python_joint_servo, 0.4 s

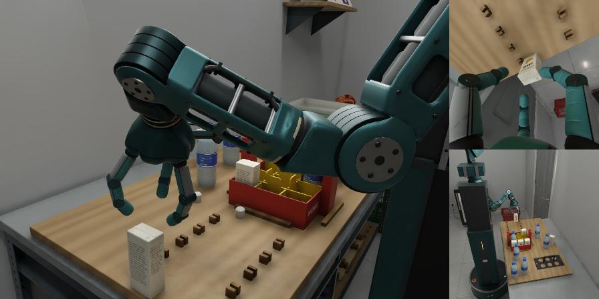R joints 51 20 97 -50 -109 -98, 272 -385 174, 0 -18 -98, 86 49 -9, 63, tips 0 -40 152, 35 20 152, -35 20 152. Torso joints 800. Base. Camera 595 -10 434, -76 -57 -32, -61 79 3
arm.servo_j([0.883, 0.352, 1.695, -0.864, -1.898, -1.710])
arm.gripper.move(0.063)
arm.move_thumb(0.000, -0.040, 0.152)
arm.move_index(0.035, 0.020, 0.152)
arm.move_middle(-0.035, 0.020, 0.152)
torso.move(0.800)
base.move(0.000, 0.000, 0.000)

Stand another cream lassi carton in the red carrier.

arm.servo_j([0.849, 0.371, 1.637, -0.849, -1.883, -1.675])
arm.gripper.move(0.064)
arm.move_index(0.035, 0.021, 0.152)
arm.move_middle(-0.034, 0.020, 0.152)
